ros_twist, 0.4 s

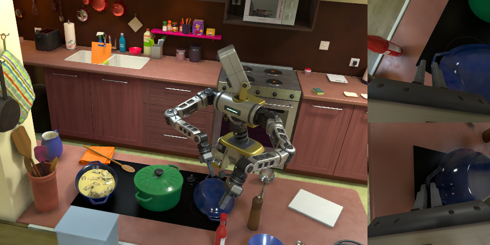R 410 125 21, 12 60 -79, 60 60 53, 10. L 647 364 99, 50 -12 -86, -64 -72 -27, 16. Base. Camera 1667 1021 1131, -66 -59 -46, -69 72 6

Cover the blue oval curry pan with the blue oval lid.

right_twist: {linear: {x: 0.000, y: 0.000, z: 0.000}, angular: {x: 0.00, y: 0.00, z: 0.00}}
right_gripper: {position: 0.000}
left_twist: {linear: {x: 0.012, y: -0.016, z: -0.095}, angular: {x: 0.00, y: 0.00, z: -0.20}}
left_gripper: {position: 0.016}
cmd_vel: {linear: {x: 0.000, y: 0.000}, angular: {z: 0.000}}
